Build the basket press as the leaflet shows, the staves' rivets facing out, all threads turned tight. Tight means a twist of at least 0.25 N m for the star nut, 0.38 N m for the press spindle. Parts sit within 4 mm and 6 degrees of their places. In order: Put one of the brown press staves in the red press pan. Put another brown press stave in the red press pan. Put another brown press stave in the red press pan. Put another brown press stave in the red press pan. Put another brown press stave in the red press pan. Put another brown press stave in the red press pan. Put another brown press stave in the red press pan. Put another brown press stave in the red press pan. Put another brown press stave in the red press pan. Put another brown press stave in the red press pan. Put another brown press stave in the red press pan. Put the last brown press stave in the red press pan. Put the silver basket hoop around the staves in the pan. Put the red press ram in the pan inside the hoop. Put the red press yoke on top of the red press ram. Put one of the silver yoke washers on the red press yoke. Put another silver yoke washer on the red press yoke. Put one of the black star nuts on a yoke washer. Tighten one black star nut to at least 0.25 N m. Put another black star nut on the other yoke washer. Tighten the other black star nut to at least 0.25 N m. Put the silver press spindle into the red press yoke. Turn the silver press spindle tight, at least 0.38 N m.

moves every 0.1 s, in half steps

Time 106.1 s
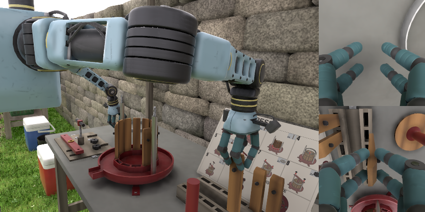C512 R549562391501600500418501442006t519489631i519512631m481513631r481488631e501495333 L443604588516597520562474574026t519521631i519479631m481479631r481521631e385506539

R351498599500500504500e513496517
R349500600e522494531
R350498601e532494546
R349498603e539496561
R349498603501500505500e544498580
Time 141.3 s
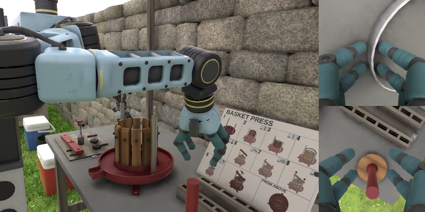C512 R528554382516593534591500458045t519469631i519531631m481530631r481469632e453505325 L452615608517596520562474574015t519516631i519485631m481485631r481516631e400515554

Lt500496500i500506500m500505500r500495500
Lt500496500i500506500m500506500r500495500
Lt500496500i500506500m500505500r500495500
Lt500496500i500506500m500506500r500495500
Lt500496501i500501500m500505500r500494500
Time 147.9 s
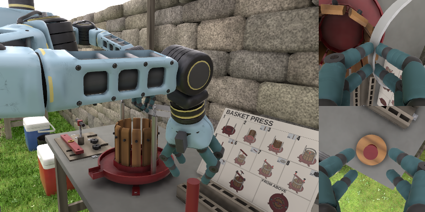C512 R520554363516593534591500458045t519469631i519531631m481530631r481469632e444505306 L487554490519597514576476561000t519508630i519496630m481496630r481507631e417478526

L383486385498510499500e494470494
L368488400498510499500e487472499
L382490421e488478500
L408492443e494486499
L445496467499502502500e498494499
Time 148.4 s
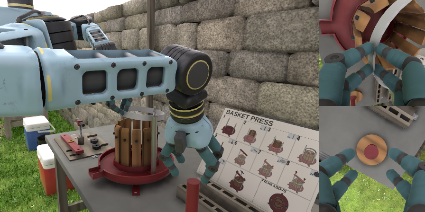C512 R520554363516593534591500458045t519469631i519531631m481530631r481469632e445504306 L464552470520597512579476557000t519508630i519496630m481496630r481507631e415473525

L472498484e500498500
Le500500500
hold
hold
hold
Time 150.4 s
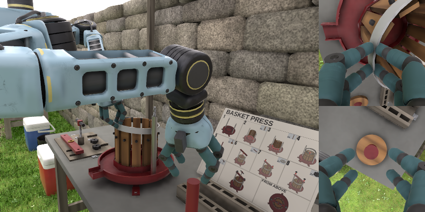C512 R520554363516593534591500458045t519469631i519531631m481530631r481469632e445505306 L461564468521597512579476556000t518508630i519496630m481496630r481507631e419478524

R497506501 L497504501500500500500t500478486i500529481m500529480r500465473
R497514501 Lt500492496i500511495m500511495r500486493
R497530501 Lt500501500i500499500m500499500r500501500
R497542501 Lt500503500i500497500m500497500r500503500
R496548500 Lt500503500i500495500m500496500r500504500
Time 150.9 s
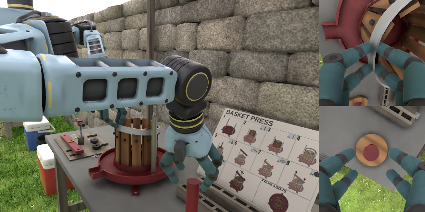C512 R520559363516593534591500458045t519469631i519531631m481530631r481469632e445504306 L461564468521597512579476556002t518512631i519493631m481492631r481511631e419478524

R496548500
R496544500e502504501 L497502501t500500499m500498500r500502500
R497540501e502508501 L497498501
R497532501 L497486501t500499500r500501500
R497522501t500505500i500495500m500494500r500506500 L497466501t500505501i500492500m500492500r500507500
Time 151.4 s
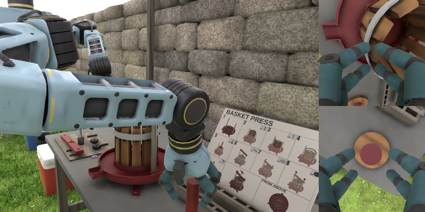C512 R520568363516593534591500458044t519470631i519531631m481530631r481470632e445505307 L461564468521597512579476556006t518512630i519490631m481490631r481513631e419478524

R496512500 L497432501t500518501i500480500m500480500r500518500
Rt500505500i500494500m500494500r500506500 L497398501t500519501i500480500m500480500r500518500
Rt500505500i500494500m500494500r500506500 L495366501i500485500m500485500
Rt500505500i500494500m500494500r500506500 L493348508
Rt500505500i500494500m500494500r500506500 L485354526499500502500
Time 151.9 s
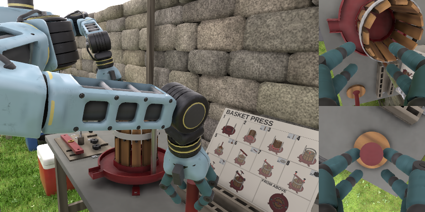C512 R519569363516593534591500458027t519478631i519522631m481521631r481479632e445505307 L461540469521597512579476556046t518531631i519469631m481469631r481532631e412469525

Rt500505500i500494500m500494500r500506500 L474374550e409464526
Rt500501500i500494500m500494500r500506500 L459408585496500502500e383490539
Ri500499500m500494500r500506500 L445440613
Ri500500499m500494499r500506499 L435468638
Rm500494500r500506500 L426486654499500502500
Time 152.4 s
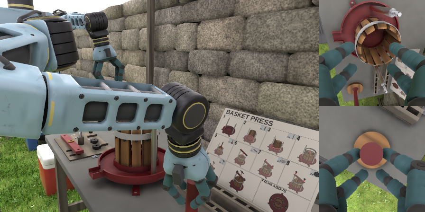C512 R519569363516593534591500458025t519479631i519521632m481513631r481487631e445505307 L452525489520597510579478557047t518532631i519468631m481469631r481532631e388468534

Rm500494500r500506500 L423496663
Rm500495500r500505500 L421500667501500503500
Rm500494500r500506500 L419502666500500504500
R498496499t500507498i500489497m500491496r500509496 L418502665
R497480501t500520491i500470486m500474483r500526483 L411504656
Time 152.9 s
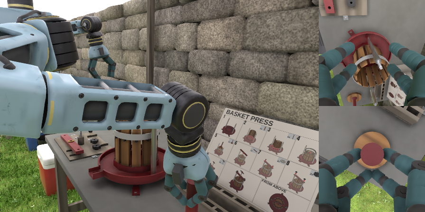C512 R519569363516593534591500458023t519481631i519520631m481506631r481494631e445505307 L438524522519598508580480556047t518532631i519468631m481469631r481532631e356485535

R498458503t500530484i500456471m500462467r500538467 L403508643501498503500
R497420505t500531482i500454466m500461463r500540463 L384512616501498503500
R494386506t500531483i500454466m500461464e496496500 L365518587e401570435
R492360509t500530483e504500500 L346524557501500503500e398584417
R490340513e516504500 L333530531498500503500
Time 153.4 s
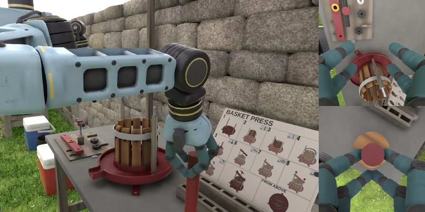C512 R519550365516593534591500458020t519483630i519519631m481504630r481495630e445504306 L413527543519598508580480557047t518532631i519468631m481469631r481532631e335499525

R490332517e537498500 L326536514e402572377
R491328520e555492501 L327542505e405538360
R489326524e573484505 L340554501500500504500e415514357
R487322527 L362570500499500506500
R485326535 L399598500
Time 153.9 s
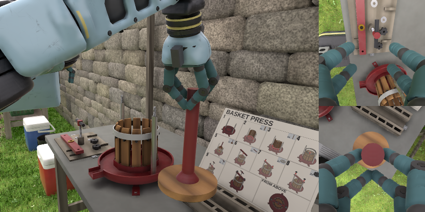C512 R517515369516593533590499457020t519483630i519519631m481504630r481495630e456502307 L382538544518598506580482557047t518532631i519468631m481469631r481532631e317508498

R480336546 L435624502e473510418
R474354561 L468650500e487510446
R467370573 L491666500e494506474
R458392589 L505676499499500502500e498484508
R450412605 L511680497e506464542
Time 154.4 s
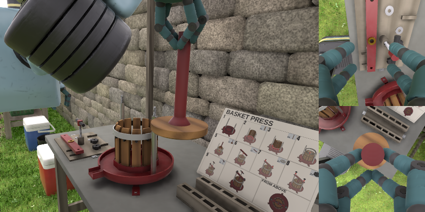C512 R511489383516593533591499458020t519483630i519519631m481504630r481495630e479493314 L377569545516599505580484557047t518532631i519468631m481469631r481532631e313509489

R441438623 L511680497e514470561
R435456638 L509672496e525482574
R427474649e590442604 L505642496e530484572
R423486656 L502604497e530484568
R420494661 L500562496
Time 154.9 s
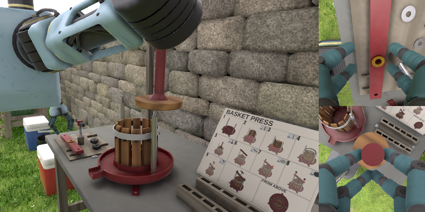C512 R499482412516593533591499458020t519483630i519519631m481504630r481495630e500481334 L379599544515599505581485557047t518532631i519468631m481469631r481532631e318504502

R419498663t500529484i500453465
R419500663
R420500661e523438658
R424508654e506446651
R432520648e494460639
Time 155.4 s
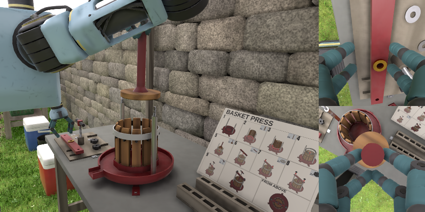C512 R484483445516593532591499458020t518483630i519519631m481504630r481495630e509468366 L379602544516599505580484557047t518532631i519468631m481469631r481532631e319503505

R443538636e490476623
R458556623
R470570605
R482578589
R491582568
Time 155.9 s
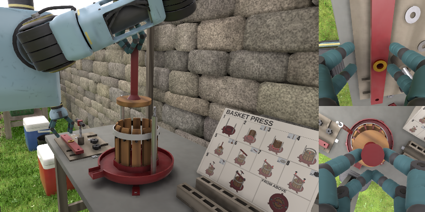C512 R476496469516593532591499458020t518483630i519519631m481504630r481495630e507466388 L379602544516599505580484557047t518532631i519468631m481469631r481532631e319503505

R498584552
R505578535 L499498497
R508568523
R508550514
R507532508
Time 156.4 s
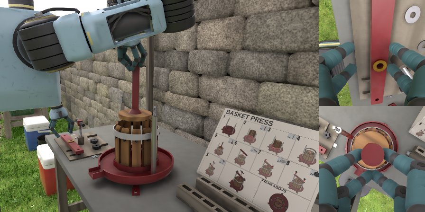C512 R477511476516593533591500458020t518483630i519519631m481504630r481495630e508472394 L379602544516599505580484557047t518532631i519468631m481469631r481532631e319503505

R503514502
R501504498
hold
hold
hold
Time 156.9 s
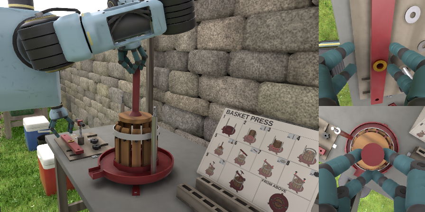C512 R477512477516593533591500458020t518483630i519519631m481504630r481495630e509474394 L379602544516599505580484557047t518532631i519468631m481469631r481532631e319503505

hold
hold
R499494493 L500498496
hold
Rt500529485i500453464
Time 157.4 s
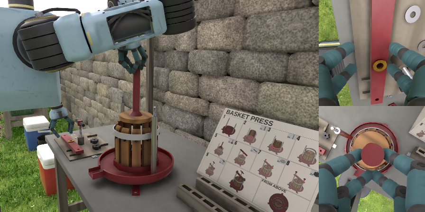C512 R478512477516593534591500458020t518483630i519519631m481504630r481495630e509474394 L379602544516599505580484557047t518532631i519468631m481469631r481532631e319503505

hold
hold
R499500497
R499508497
R499522497501500498500
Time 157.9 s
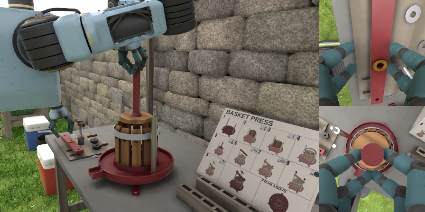C512 R478513477516593533591500458020t518483630i519519631m481504630r481495630e509474394 L379602544516599505580484557047t518532631i519468631m481469631r481532631e319503505

R498540496502500497500
R498570496
R498596496
R499614495
R499622495
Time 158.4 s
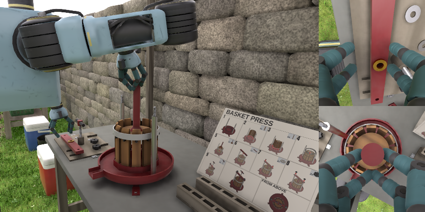C512 R478531477517593534591498458020t518483630i519519631m481504630r481495630e510480394 L379602544516599505580484557047t518532631i519468631m481469631r481532631e319503505

R499624495e505548507
R499616495
R497596494
R497572494
R498552496
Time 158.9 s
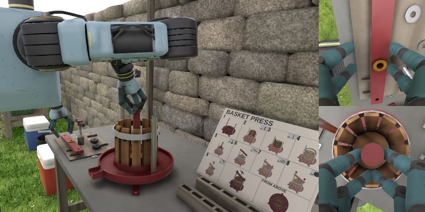C512 R478552477517593534591498458020t518483630i519519631m481504630r481495630e511490396 L379602544516599505580484557047t518532631i519468631m481469631r481532631e319503505

R498542496
R499532495
R500522496
R499510497i499453463
hold
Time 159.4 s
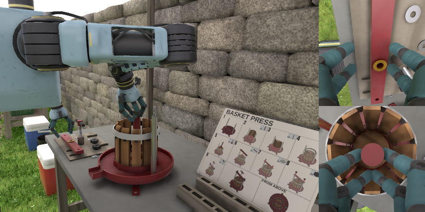C512 R478559477517593534591499458020t518483630i519519631m481504630r481495630e511493396 L379602544516599505580484557047t518532631i519468631m481469631r481532631e319503505

R498498496
hold
hold
R500498496500500500500t500516494i499472486m500477485r500523485 L504504500499500502500
Rt500501500i500501500m500501500r500501500 L509512505e521494535
Rt500498500i500502500m500502500r500498500 L517526510498500503500e537484560
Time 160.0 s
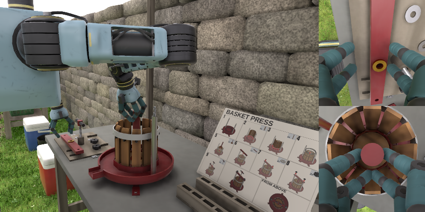C512 R477559477517593534591499458022t518482630i519520631m481506630r481495630e511493396 L380602544515599505580485557047t518532631i519468631m481469631r481532631e320503507

Rt500496500i500504500m500504500r500496500 L523538513499500506500e551482575
Rt500490500i500509500m500515500r500484500 L524544514499500506500e559486578
Rt500484500i500512499m500521500r500478500 L521544512e562486572
R499500497t500490501i500506500 L513536505
Rt500499500m500511500r500489500 L506528501t500495500i500505500m500505500r500495500
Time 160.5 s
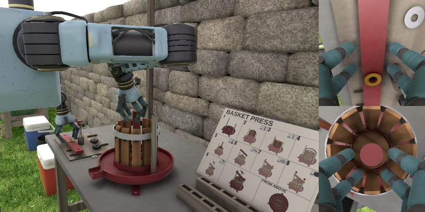C512 R478559477517593534591499458048t518467631i519531631m481524631r481475631e511493396 L384611547512599504581488557047t518532631i519468631m481469631r481532631e331500521

Rr500495500 L504516498500500500500
Rt500503500m500503500 Lt500495500i500505500r500495500
Lt500495500i500505500m500505500r500495500
Lt500495500i500505500m500505500r500495500
Lt500495500i500505500r500495500
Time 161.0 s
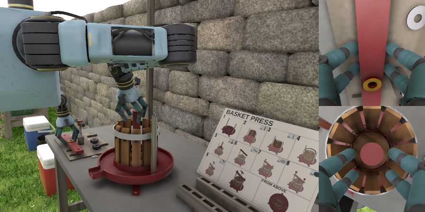C512 R477559477517593534591499458044t518470631i519530631m481530631r481471631e511493396 L384613547512599504581488558034t518524631i519474631m481475631r481525631e334500523

Lt500500499i500500501m500499500r500495500
Lt500488496i500517495m500517495r500483495
Lt500477490i500534484m500534484r500467484
Lt500469485i500545473m500545473r500456473
Lr500457473
hold
L498496496
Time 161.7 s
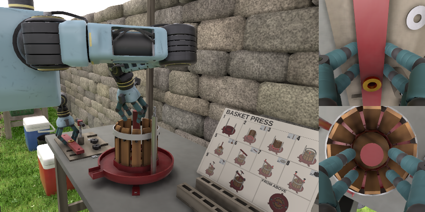C512 R478559477517593534591499458044t518470631i519530631m481530631r481471631e511493396 L385613547512599503581488558029t518522630i519476631m481477630r481522631e334500523

L498488496
R499496497 L496478495e487492490
R499480497 L489460491e471486474
R500460496 L479444484e459474463
R503430490500504500500 L475440479
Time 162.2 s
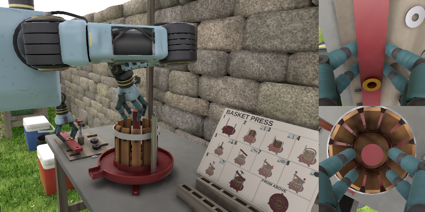C512 R478556477517593534591499458044t518470631i519530631m481530631r481471631e511492396 L383608546512599504581488558029t518521630i519476631m481476630r481522631e330498520

R512406484499510502500 L473444478
R536404456494532503500 L481462485
R567414427489556507500
R593430401487578511500
R606444386487590515500
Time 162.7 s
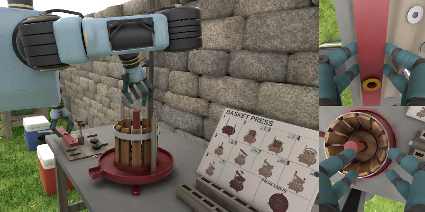C512 R486539467521595525577499436044t518470631i519530631m481530631r481471631e513484387 L379602544512599504581488557029t518521630i519476631m481476630r481522631e324495514

R615456379487596518500
R620466375489598519500
R624474375491598520500e495498391 Lt500472487
R627478374493598521500
R627480374496600523500
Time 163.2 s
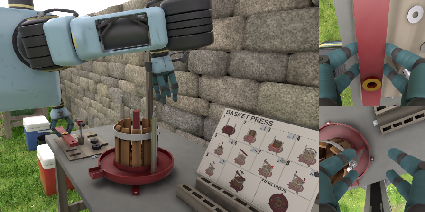C512 R510532442517598505520502402044t518470631i519530631m481530631r481471631e513484364 L379602544512599504581488557029t518522630i519476631m481476630r481522631e324495513

R627478374499600522500
R626478376502598522500
R619480379503594520500
R600484398503578515500
R574488422501558510500
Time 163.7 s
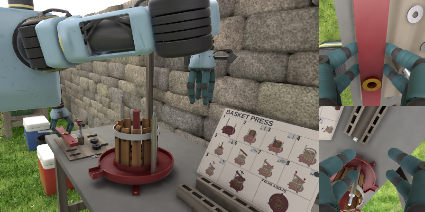C512 R534528419502600500456501410044t518470631i519530631m481530631r481471631e509486347 L379602544512599504581488557029t518522630i519476631m481476630r481522631e324495513

R543494453500536504500
R520496477499518502500
hold
hold
R500500496
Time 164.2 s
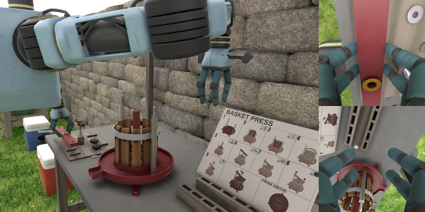C512 R540527413500600500443500418044t518470631i519530631m481530631r481471631e508487345 L379602544512599504581488557029t518522630i519476631m481476630r481522631e324495514

hold
L494482499
L485460498
L474422501
L464382503
L465348505e452468406
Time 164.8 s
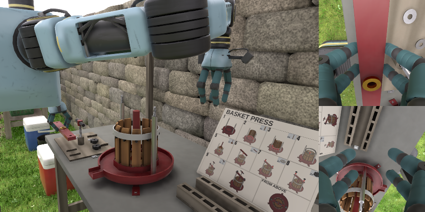C512 R540527413500600500443500418044t518470631i519530631m481530631r481471631e508487345 L376592545512599504581488558029t518522630i519476631m481476630r481522631e319492506

L474330506e461472411
L483320506e472480424
L491318508e484486447
L495316509e490490465
L497316510e497492485
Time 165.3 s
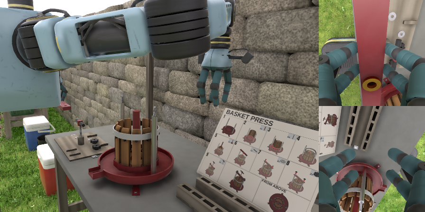C512 R540527413500600500443500418044t518470631i519530631m481530631r481471631e508487345 L373556547511599504581488558029t518521630i519476631m481476630r481522631e313487491

L501322507e502494504
L510330503499502502500e508496526
L528352491
L552382477
L586422459
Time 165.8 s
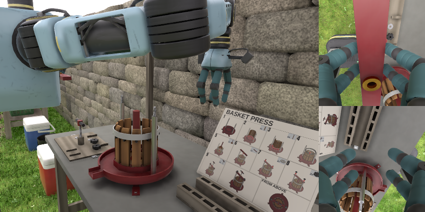C512 R540527413500600500443500418044t518470631i519530631m481530631r481471631e508487345 L376524547510599505581489557029t518521630i519476631m481476630r481522631e314486495

L614458441
L638486427
L650502418e571506614
L658512413e595524632
L660516409498500499500
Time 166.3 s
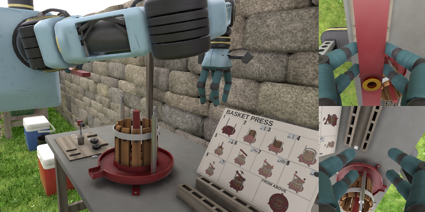C512 R540527413500600500443500418044t518470631i519530631m481530631r481471631e508487345 L403520533509599505582490557029t518521630i519476631m481476630r481522631e325485514

L660518409
L661520407t501473488i500544473m500544473r500458473
L660522405
L658524404e713558566
L656528400e705530536
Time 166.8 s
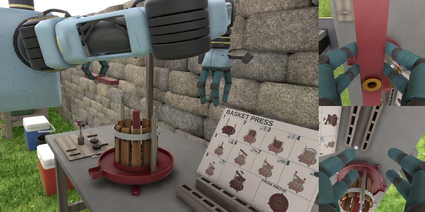C512 R540527413500600500443500418044t518470631i519530631m481530631r481471631e508487345 L435525515508600505582491557029t519521630i519476631m481477630r481522631e363497538

L654532399e695500510
L651534397e686494489
L649534401501500498500e674482473
Re501494503 L631530411e650482463
L604524430e610486464
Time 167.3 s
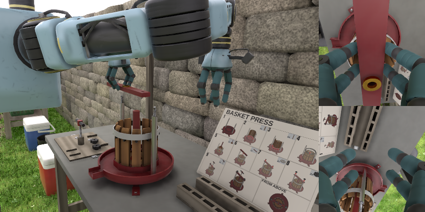C512 R540527413500600500443500418044t518470631i519530631m481530631r481471631e508487345 L465533496507600505582491557029t519521630i519476631m481477630r481522631e400497536

L568516454
L534512473
L511508488
hold
hold
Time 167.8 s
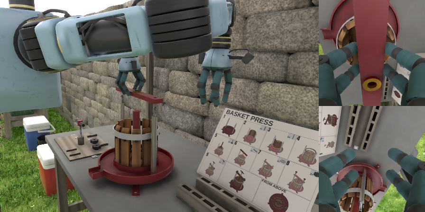C512 R540527413500600500443500418044t518470631i519530631m481530631r481471631e507486344 L474536490508600505582490557029t519521630i519476631m481477630r481522631e409496532

hold
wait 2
L497496501
L495496501
hold
hold
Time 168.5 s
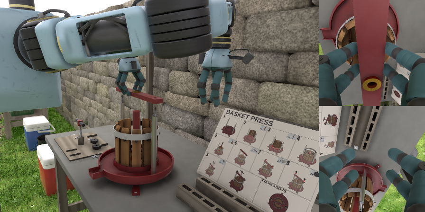C512 R540527413500600500443500418044t518470631i519530631m481530631r481471631e507486344 L474536490509600505582490557029t519521630i519476631m481477630r481522631e409496532

L497496501498500499500
hold
hold
hold
L497502498498502499500
L497508498t499473489i500544472
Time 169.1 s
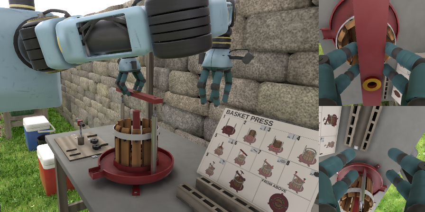C512 R540527413500600500443500418044t518470631i519530631m481530631r481471631e507486344 L474537490508600505582490557029t519521630i519476631m481477630r481522631e409497532

L497514498
L497518498498502499500
L496522500
L496522500
L496516500
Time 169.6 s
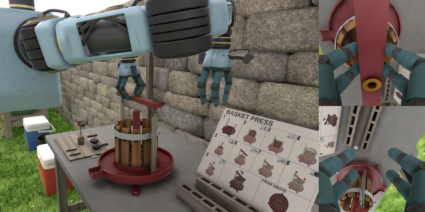C512 R540527413500600500443500418044t518470631i519530631m481530631r481471631e507486344 L474541490508600504582491556029t518522630i519476630m481477630r481522631e408499533

L497510501498500499500
hold
L498502499
hold
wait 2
L497492501
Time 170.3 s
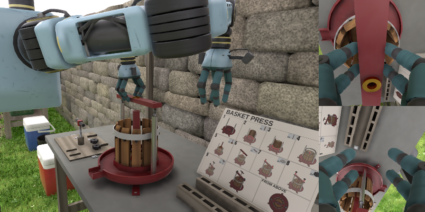C512 R540527413500600500443500418044t518470631i519530631m481530631r481471631e507486344 L474542490509600503582491556029t518522630i519476630m481477630r481522631e408500533

L497484501
L497472501
L497464501
L497464498
L497472498
